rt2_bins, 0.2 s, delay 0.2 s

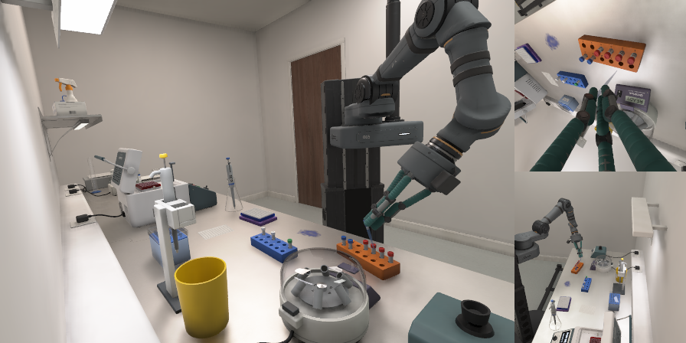R 503 -145 125, -21 -61 -77, 26 72 -64, 10. Base. Camera 1089 -376 364, -98 -4 -17, -3 100 -8

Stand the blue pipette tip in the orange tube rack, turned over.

0 128 128 124 127 129 128 255 128 128 128
